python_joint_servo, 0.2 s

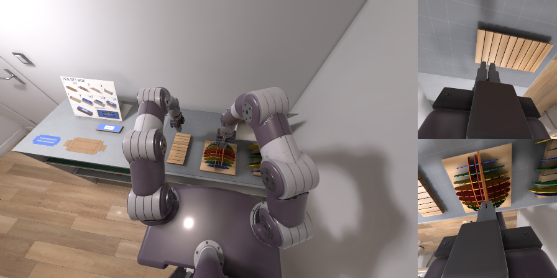R joints -25 35 20 96 0 29 25, 429 -17 183, 0 0 -100, -1 -100 0, 1. L joints 11 50 24 67 -1 39 -101, 535 287 136, 1 1 -100, -100 1 -1, 8. Torso joints 890. Base. Camera 13 12 872, 54 8 -84, 15 -99 0
right.servo_j([-0.434, 0.614, 0.341, 1.675, 0.007, 0.508, 0.435])
right.gripper.move(0.001)
left.servo_j([0.198, 0.865, 0.414, 1.178, -0.015, 0.675, -1.764])
left.gripper.move(0.008)
torso.move(0.890)
base.move(0.000, 0.000, 0.000)

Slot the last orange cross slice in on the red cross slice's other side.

right.servo_j([-0.439, 0.608, 0.344, 1.674, -0.010, 0.517, 0.464])
right.gripper.move(0.000)
left.servo_j([0.198, 0.850, 0.411, 1.186, -0.015, 0.685, -1.764])
left.gripper.move(0.009)
torso.move(0.883)
